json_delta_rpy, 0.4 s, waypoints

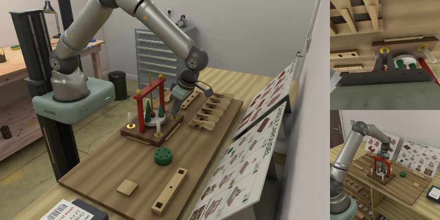R 543 45 932, -35 3 -94, 0 -100 -3, 11. Base. Camera 903 -687 1381, -42 77 -48, 88 48 -1

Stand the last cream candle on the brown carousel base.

{"arm": {"grip": 0.22}, "base": {"forward": 0.0, "left": 0.2, "turn_left": 0.0}}
